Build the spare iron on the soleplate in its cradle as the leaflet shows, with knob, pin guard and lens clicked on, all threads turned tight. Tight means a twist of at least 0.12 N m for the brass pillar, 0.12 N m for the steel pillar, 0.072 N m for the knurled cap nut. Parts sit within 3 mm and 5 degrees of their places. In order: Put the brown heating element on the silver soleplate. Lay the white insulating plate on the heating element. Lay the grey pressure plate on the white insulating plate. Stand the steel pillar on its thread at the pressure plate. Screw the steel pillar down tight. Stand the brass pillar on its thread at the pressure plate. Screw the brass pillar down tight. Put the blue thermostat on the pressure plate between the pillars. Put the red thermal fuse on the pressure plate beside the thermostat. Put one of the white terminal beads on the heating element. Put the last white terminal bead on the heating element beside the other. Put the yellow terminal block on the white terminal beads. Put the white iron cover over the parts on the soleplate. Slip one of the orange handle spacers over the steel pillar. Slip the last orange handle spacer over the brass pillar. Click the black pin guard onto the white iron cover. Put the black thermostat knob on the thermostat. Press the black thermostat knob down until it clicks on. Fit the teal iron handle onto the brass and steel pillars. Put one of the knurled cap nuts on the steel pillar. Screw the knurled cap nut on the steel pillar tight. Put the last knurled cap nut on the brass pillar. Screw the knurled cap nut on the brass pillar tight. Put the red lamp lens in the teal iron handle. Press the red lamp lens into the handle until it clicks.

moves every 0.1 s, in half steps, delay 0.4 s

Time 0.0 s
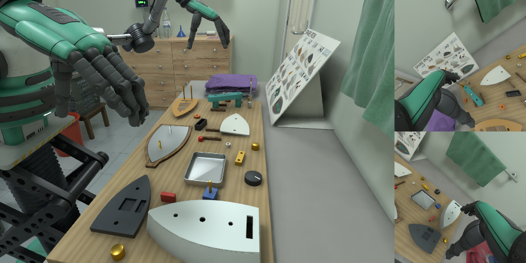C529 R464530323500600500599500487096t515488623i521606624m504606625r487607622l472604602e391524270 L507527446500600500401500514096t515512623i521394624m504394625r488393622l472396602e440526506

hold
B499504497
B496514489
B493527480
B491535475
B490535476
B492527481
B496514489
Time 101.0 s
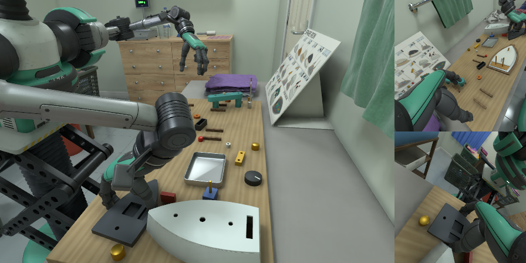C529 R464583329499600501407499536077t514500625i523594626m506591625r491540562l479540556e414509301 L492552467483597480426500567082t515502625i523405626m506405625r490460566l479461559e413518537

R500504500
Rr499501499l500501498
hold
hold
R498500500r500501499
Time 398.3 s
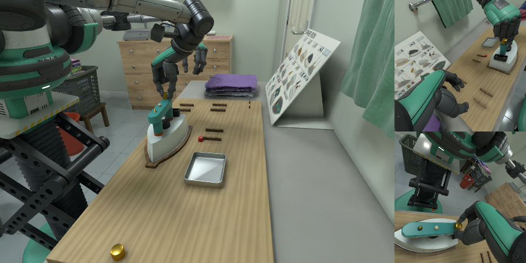C529 R475553403496600500432498573006t515533624i516562625m507545562r490543556l478542551e433490336 L492552467483596480426500568036t515479625i524427626m507428626r490460566l479461559e412508537

R495490507500606498500
R499490504501568496500
hold
hold
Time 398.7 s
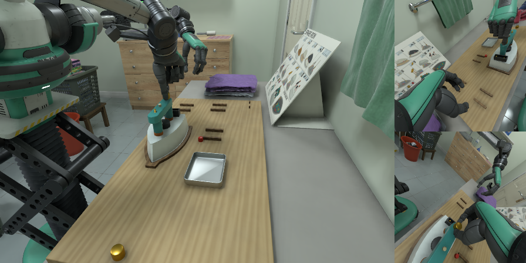C529 R475553403498600501511499599006t515533624i516562625m507545562r490543556l478542551e421476322 L492552467483597480426500568036t515479625i524427626m507428626r490460566l479461559e412508537

R498494502500498498500i502485495
Rt503515495i502489496
R499492504t501505499i501496499
R498492502500496500500t500499500i500501500
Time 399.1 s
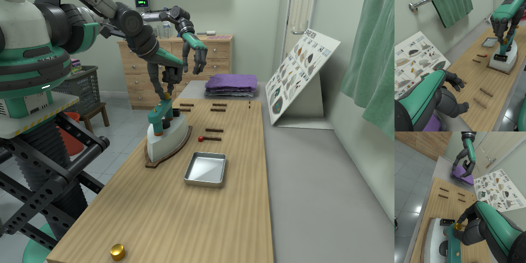C529 R475553403500600501559499581007t515532624i516562625m507545562r490543556l478542551e412457333 L492552467483597480426500568036t515479625i524427626m507428626r490460566l479461559e412508537

R496498501500474500500t500499500
R496506499500446500500t500499500i500502500
R499506496500416500500t500499500i500503500
R503502495500396500500t500495499i500505500m500500502r500499501l500499501
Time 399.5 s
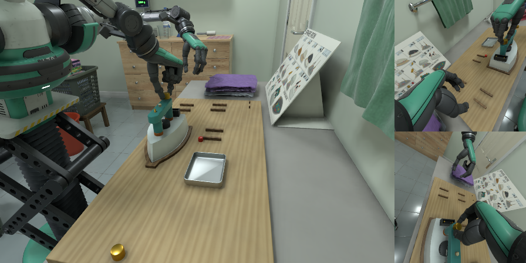C529 R475553403500600501559499581008t515531625i516562625m507545562r490543556l478542551e412457333 L492552467483597481426500568036t515479625i524427626m507428626r490460566l479461559e412508537

R505500495502386502500t500495499m500499505r500499502l501497503
R500500500502382502500i499503500m500499506r500498506l501498505e561572554
R498500502502382502500t500499500m500500506r500499504l500499503
R499500504500384502500m500500506r500499507l500501504
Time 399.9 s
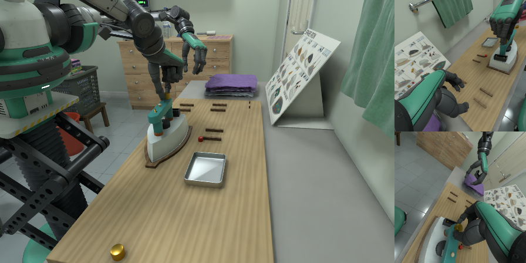C529 R474553404499600501525499597011t515529625i516564625m507545562r490543556l478542551e418472322 L492552467483597480426501568036t515479625i524427626m507428626r490460566l479461559e412508537

R498502502500384500500m499499505r500499505l501499504
R497502503500382500500l501499504
R497500503498382500500e522530608
R497498505498382500500m500500501r500500501
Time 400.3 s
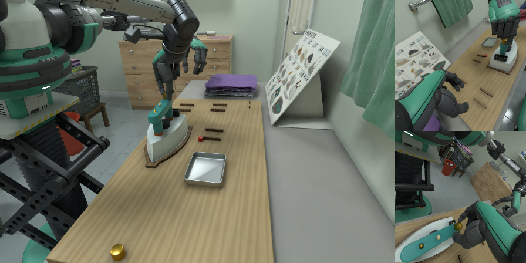C529 R474553403498600502444497583017t515524624i515568625m507544568r490541560l478540555e431489331 L492552467483597481426500568036t515479625i524427626m507428626r490460566l479461559e412509537

R497498505500384498500e497468589
R499498504500384498500e487444571
R498496500498382498500
R496502501498382498500e496482501
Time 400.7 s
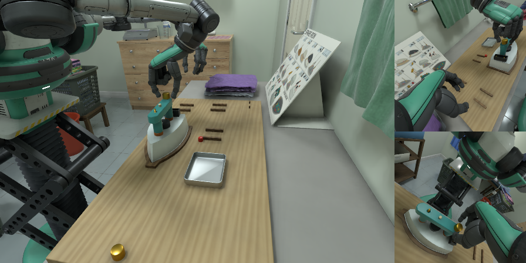C529 R475553403496600501401496511016t515524624i515569625m506543573r490540565l479539559e438496353 L492552467483597481426500568036t515479625i524427626m507428626r490460566l479461559e412508537

R500498498500384498500e501496469
R500500498500384500500e503508448
R500498500500384498500e502514436
R500498502502384498500e490474439
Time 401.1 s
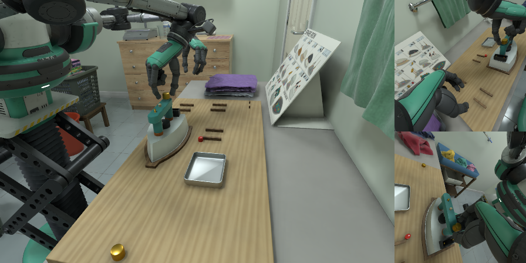C529 R474553403496600498427496431016t515525624i515569625m506543574r490540566l479539559e437489366 L492552467483597480426500568036t515479625i524427626m507428626r490460566l479461559e412508537

R502496502502384498500e474436440
R500496498500384498500
R498500498500386500500e474486410
R498500498500386500500
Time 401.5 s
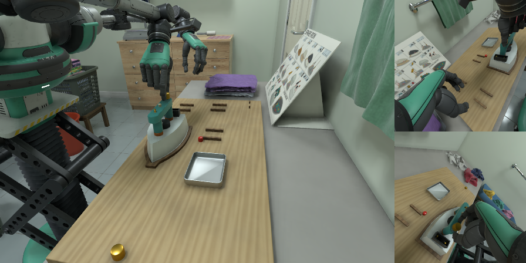C529 R474553403499600496506496400016t515525624i515569625m506543574r490540566l479539559e437490356 L492552467483597480426500568036t515479625i524427626m507428626r490460566l479461559e412508537

R500500498500384500500
R500496500502384500500
R500498500502390500500
R502500498502396500500e458522430
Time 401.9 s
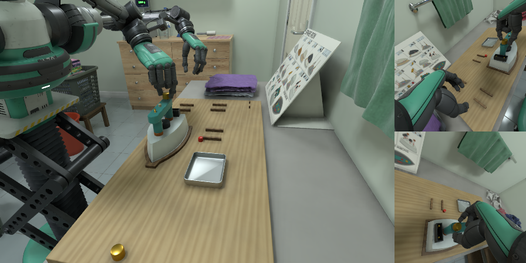C529 R475552403502600497580497439016t515525624i515569625m506543574r490540566l479539559e432481340 L492552467483597480426501568036t515479625i524427626m507428626r490460566l479461559e412508537

R502500498502430500500
R504500499502472500500
R502502500
hold
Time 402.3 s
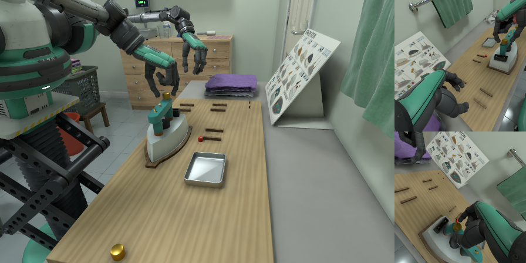C529 R474552404502600499598498520016t515525624i515569625m506543574r490540566l479539559e423484319 L492552467483597480426501568036t515479625i524427626m507428626r490460566l479461559e412509537

Rt500501500
R500500500t500505500i500496500
R500502500
Rt500504500i500496500
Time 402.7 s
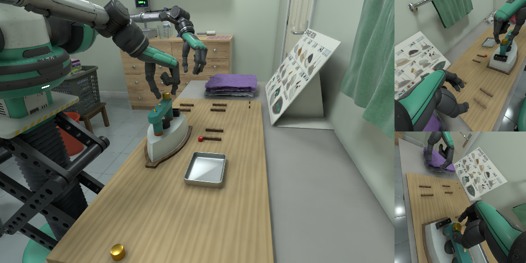C529 R474552404503600501587497550016t515525624i515569625m506543574r490540566l479539559e419485314 L492552467483597480426500568036t515479625i524427626m507428626r490460566l479461559e412508537

Rt500504500i500496500
R498500500t500504500i500496500
R498500500500502502500t500499500i500496500
R500500500500522502500t501500500i500499500
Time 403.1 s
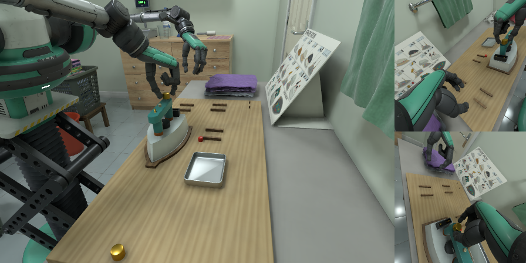C529 R474553404502600501587498549011t515529624i515566625m506543574r490540566l479539559e419486314 L492552467483597480426500568036t515479625i524427626m507428626r490460566l479461559e412508537

R500500500498548500500t501506498i501493498r500500499
R500500500498578500500t502514496i502487496m500500497r500500497l500500498
R500500500498602500500t502519494i503482493l501500497
R500498500498614498500m500500497r500500497e547478600
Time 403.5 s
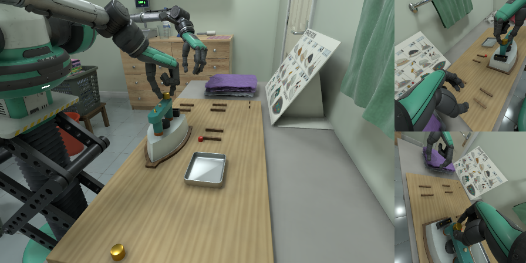C529 R474553404501600501588498547009t514530624i515563626m506543574r490540566l479539559e419486314 L492552467483597480426500568036t515479625i524427626m507428626r490460566l479461559e412508537

R500498500498616498500m500500497r500500497l501501497
R500498500498616498500m500500497r500500497
R500498500498616500500t503518494m500500497r500500497l500500498
R500498500498618500500i502485495m500500497r500500497l500500498
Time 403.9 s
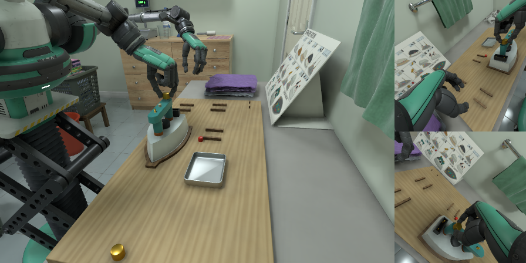C529 R475553403501600499599499487006t515532624i516561625m506543571r490540563l479539557e425483324 L492552467483597481426500568036t515479625i524427626m507428626r490460566l479461559e412508537

R500498500498618500500e524550572
R498498498498616500500m500500497r500501497l500501498e516532570
R498500498498614500500e503502569
R498498498498614500500e497490562
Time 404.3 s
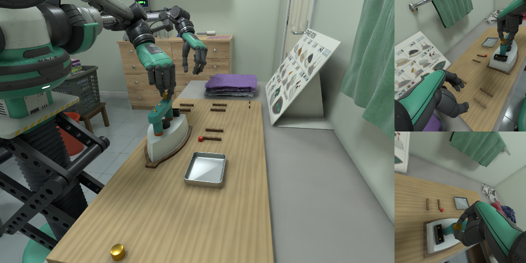C529 R475553403501600497555497416006t514531624i516561625m506544568r490540560l479540554e434483345 L492552467483597481426500568036t515479625i524427626m507428626r490460566l479461559e412508537

R500498498498616500500m500501498r499501499l500501499e494494546
R500498498498616500500e498506527
R500498498500616500500
R500498498500616498500m500501499r500502499e512540452
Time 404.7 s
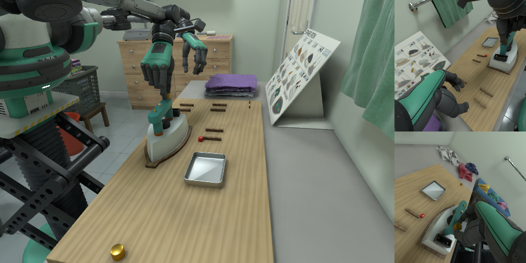C529 R475553403498600496472495404006t515532624i515561625m506544565r490541557l479540552e437489361 L492552467483597480426500568036t515479625i524427626m507428626r490460566l479461559e412508537

R499498496500616500500
R499498496500616500500
R498498498498616500500
R498498498498616498500
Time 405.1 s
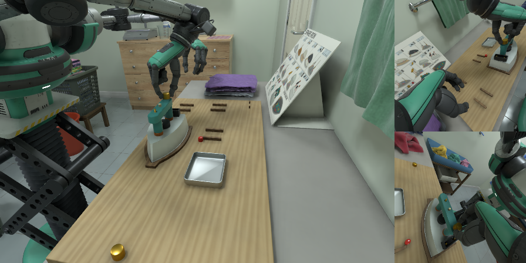C529 R475553403496600497409495460006t515532624i515561625m506545563r490542557l478541551e437490367 L492552467483597480426500568036t515479625i524427626m507428626r490460566l479461559e412508537

R498498498500616498500e462464386
R498496500502616498500
R498496500502618498500
R498496500500618498500
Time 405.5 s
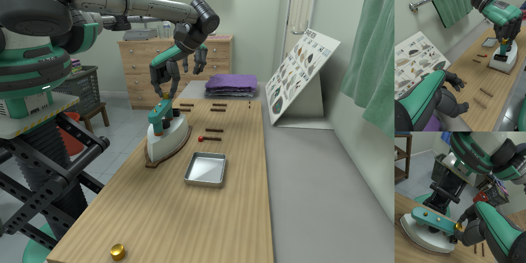C529 R475553403495600499406496533007t514532624i515561625m506545563r490543556l478541551e437494349 L492552467483597480426500568036t515479625i524427626m507428626r490460566l479461559e412508537

R497496503500616498500
R497494505499614496500
R498490509501612496500e436352572
R499490506501578496500e451384583
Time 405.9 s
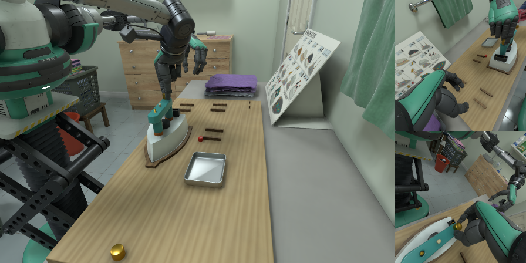C529 R474553403497600501475498597007t514532624i515561625m506545563r490543556l478541551e428486327 L492552467483597480426500568036t515479625i524427626m507428626r490460566l479461559e412508537

Rt505519494e475446545
R500492502500506498500
R500492502
Rt505518495i502488496
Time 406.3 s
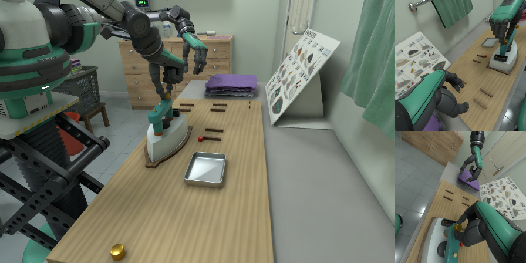C529 R475553403499600502553499585008t513530624i516560625m506545563r490543556l478541551e415463328 L492552467483597481426500568036t515479625i524427626m507428626r490460566l479461559e412508537

Rt501508498i501495498
R499490504500496498500t499500500i500501500
R497496503500476498500t499499500
R496504499500450498500t500499499i500502500
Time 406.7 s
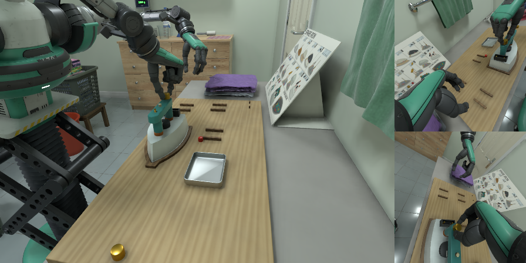C529 R475553403500600502560499580008t514530624i516560625m506545563r490543556l478541551e413457334 L492552467483597481426500568036t515479625i524427626m507428626r490460566l479461559e412508537

R499508494500422498500t500499499i499503500
R501504494500400500500t501497499i500506500m500500501
R501502496500386500500t501497500i499506500m500500502r500500503l500499504
R500500498502382500500t502499500m500498507r500498506l500499503
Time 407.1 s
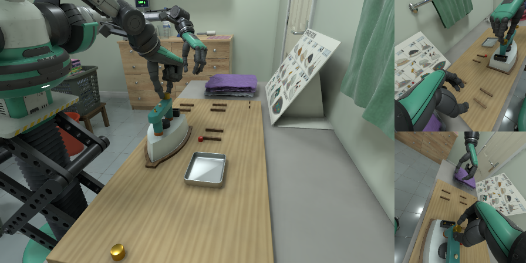C529 R474552404500600502550498587011t513527625i516560625m506545563r490543556l478541551e413459331 L492552467483597480426501568036t515479625i524427626m507428626r490460566l479461559e412508537

R498500500502382502500m500500506r500498504l501498506
R496500501500382502500i500501501m500499504r500498506
R496502501500382500500i500501501m500498504l501499504
R498502500500382500500m500498504r500499504
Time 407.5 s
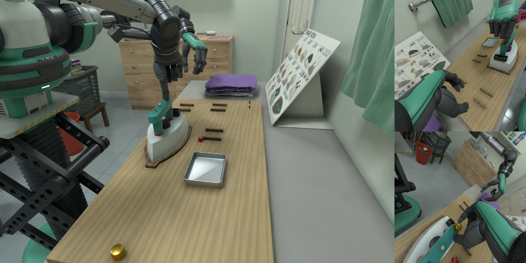C529 R474553403498600502477498597017t514524624i515567625m506545564r490543557l478541553e424482322 L492552467483597481426500568036t515479625i524427626m507428626r490460566l479461559e412508537

R498500500500382500500r500500502l500500502
R498500502500384498500e515518595
R498500502498382498500m500501501r500500501e499482588
R498498502498382498500m500501501e488450574
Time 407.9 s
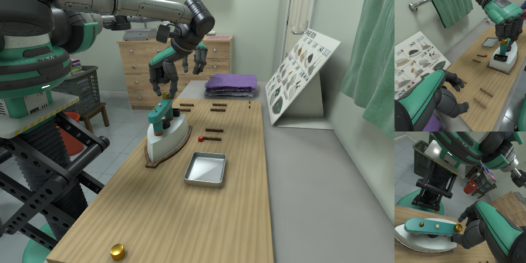C529 R474553403496600502411496546016t515525624i515569626m507543570r490541564l479539558e435493340 L492552467483597481426500568036t515479625i524427626m507428626r490460566l479461559e412508537

R498496500498382498500
R498500498500382498500m500501501e494472508
R502500498500384498500e497488478
R503498497500384498500e502504454
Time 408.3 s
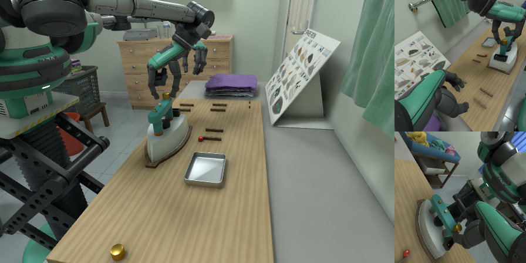C529 R474553403495600499407495462016t515525624i515569626m507543573r490540566l479539560e438495360 L492552467483597481426500568036t515479625i524427626m507428626r490460566l479461559e412508537

R502498498500384498500e503512440
R500498502502384498500e490476437
R500496502502384498500
R500498500500384498500e474454428
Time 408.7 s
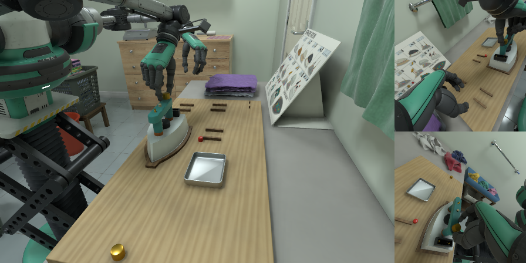C529 R474553403497600496469496405017t515525624i515569626m507543574r490540566l479539560e437488363 L492552467483597480426501568036t515479625i524427626m507428626r490460566l479461559e412508537

R500500500500384500500e473478416
R500498500500386500500
R500498500500386500500
R500498500502384500500
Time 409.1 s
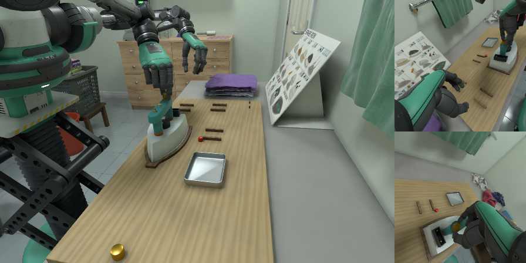C529 R474553403501600497552497415017t515525624i515569626m507544574r490540566l479539560e435484350 L492552467483597480426500568036t515479625i524427626m507428626r490460566l479461559e412507537

R498500500502388500500
R498500500502392500500
R502500500502422500500
R504500499502466500500
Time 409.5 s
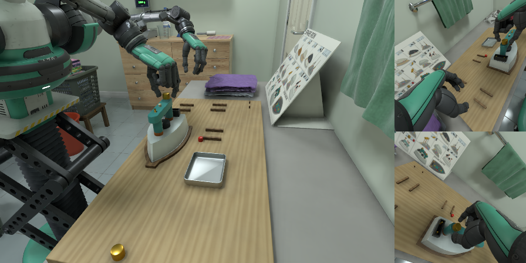C529 R475552403502600498599498484017t515525624i515569626m507544574r490540566l479539560e428481330 L492552467483597480426500568036t515479625i524427626m507428626r490460566l479461559e412508537

hold
hold
Rt500499501i500498500
Rt500504501i500493500
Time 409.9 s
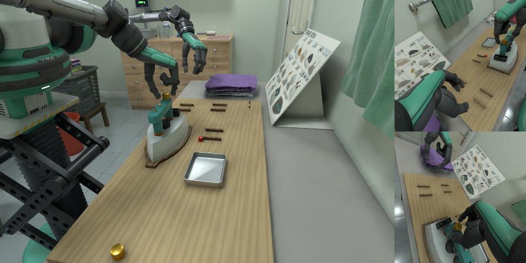C529 R474552404503600501587497548017t515525624i515569626m507544574r490540566l479539560e420486314 L492552467483597480426500568036t515479625i524427626m507428626r490460566l479461559e412508537

R500502498500500502500t500504500
Rt500506500i500493500
Rt500506500i501493500
Ri500498499
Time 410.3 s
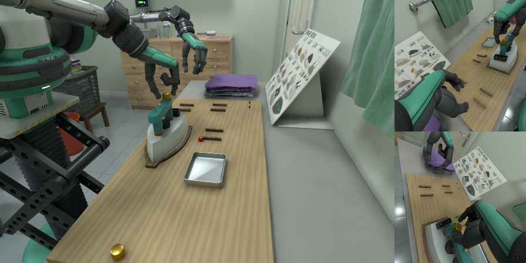C529 R474552404503600501587497549017t515524624i515568626m507544574r490540566l479539560e419486314 L492552467483597480426500568036t515479625i524427626m507428626r490460566l479461559e412508537

R500500500500504500500t500501500i501495499
R500500500498526500500t501507498i502489497m500500499r500500499l500500499
R498500500498554500500t501514495i503482494m500500497r500500497l501500497e520482533
R498500500500584500500t502519493i504478492
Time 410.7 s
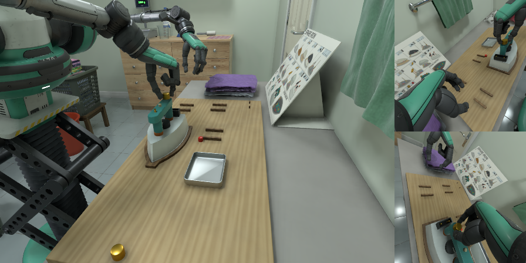C529 R474553404502600501587498549008t515530625i515562627m507544574r490540566l479539560e419487313 L492552467483597480426500568036t515479625i524427626m507428626r490460566l479461559e412508537

R498500500500604500500m500500497r500500497
R500498500498614500500i503479492m500500497r500500497l501500497e547480602
R500498502498618500500m500500497
R498500502496618499500t504518494m500500497r500500497
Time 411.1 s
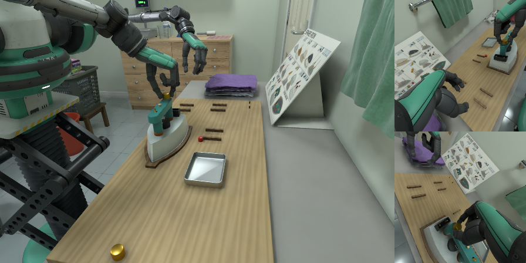C529 R474553404502600500597499523006t515531624i516561626m507544572r490540564l479539558e421485317 L492552467483597481426500568036t515479625i524427626m507428626r490460566l479461559e412508537

R498500500496616501500i502481493m500500497r500500497l500500498
R498498500498616500500
R500500500498618500500m500500497r500501497l500501498e525552574
R500500500498618502500e514530573
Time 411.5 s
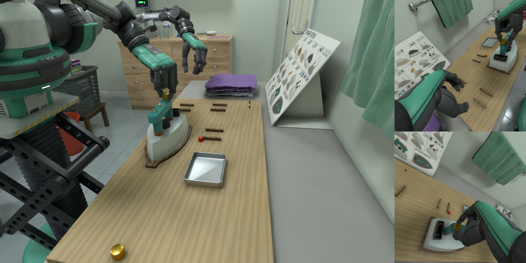C529 R475553403501600498582498443006t514531624i517560626m507544569r490540561l479539555e431482336 L492552467483597481426500568036t515479625i524427626m507428626r490460566l479461559e412508537

R500500500498616502500e501500569
R500498500498616500500t502518494m500501498r499501499l500501499e496488562
R500500500500616500500e497498544
R500500500500616498500e500508518
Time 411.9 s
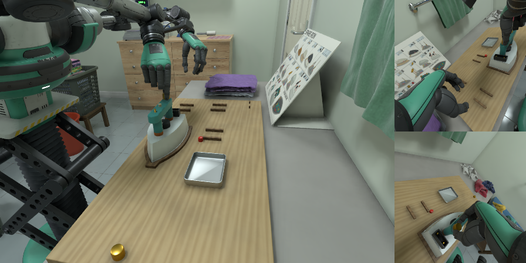C529 R475553403499600496510496401006t516531624i516560626m507544565r491540558l479540553e437489354 L492552467483597481426500568036t515479625i524427626m507428626r490460566l479461559e412508537

R502498500500616498500r500501499l500501499e509530484
R502500498500616500500e514542452
R501500496500616500500
R499498496500616500500
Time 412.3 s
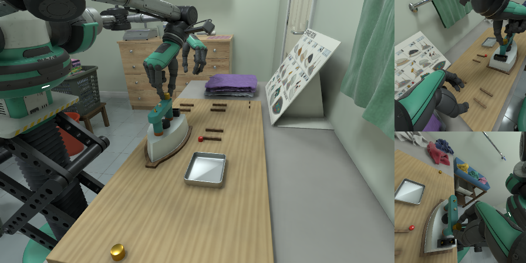C529 R475553403496600496431495428007t516531624i516560626m507545563r490541557l479541552e436488367 L492552467483597480426500568036t515479625i524427626m507428626r490460566l479461559e412508537

R499498496500616500500
R500498498500616500500
R500498498500616498500e460468384
R498498498500616498500
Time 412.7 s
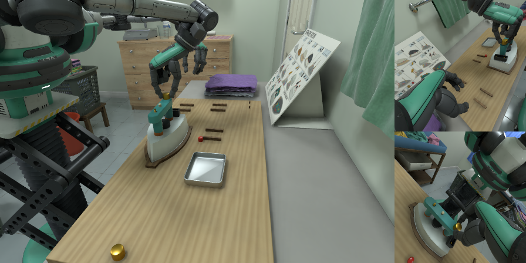C529 R475553404496600499400496506007t516531624i516560626m507545563r490542556l478542551e438494359 L492552467483597480426501568036t515479625i524427626m507428626r490460566l479461559e412508537

R498498498500618498500
R498498498502616498500e435432429
R496498501501616496500
R497494505499616496500
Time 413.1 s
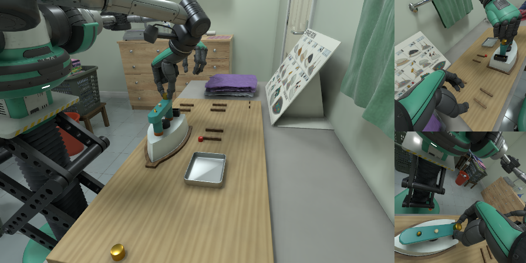C529 R474553404496600500431497572007t515531624i516560626m507545563r490542556l478542551e433491336 L492552467483597480426500568036t515479625i524427626m507428626r490460566l479461559e412508537

R498490509500606498500
R499490504502566498500
R498490502501524496500 L498500502
R497492503499504496500
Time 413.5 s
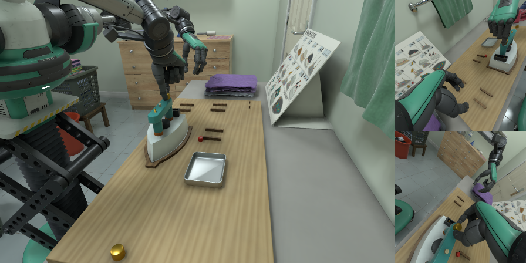C529 R475553404499600502522499598007t515531624i516560626m507545563r490542556l478542551e421476322 L492552467483597480426500568036t515479625i524427626m507428626r490460566l479461559e412508537

hold
Rt505520493r500501500
Rt503516495i502487495
R497490505t501505499i501495499
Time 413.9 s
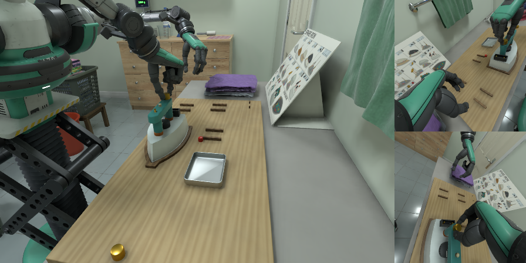C529 R475553403500600502559498580008t515529624i516559626m507545563r490542556l478542551e413458333 L492552467483597480426500568036t515479625i524427626m507428626r490460566l479461559e412508537

R497490503500494500500t500499500i500501500r500499500
R496496501500472500500t500499500i500501500
R496506499500446500500t500499500i500502500
R497508497500418500500t500499500i499503500
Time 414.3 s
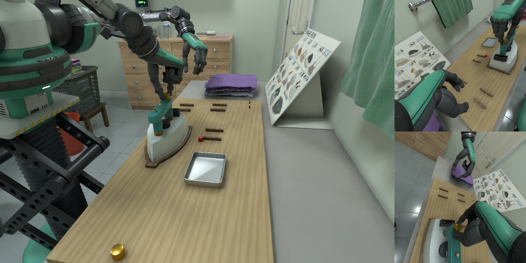C529 R475553403501600502559498580008t515529624i516559626m507545563r490543556l478542551e412457334 L492552467483597481426500568036t515479625i524427626m507428626r490460566l479461559e412508537

R501504494500396500500t500495500i499507500m500500502r500500501l500499501
R501500496502386500500t500494499i499508499m500500504r500498503
R498500500502382502500t501497500m500500505r500499506l500499504
R497500503500382502500t501501500m499499507r500499504l500499503
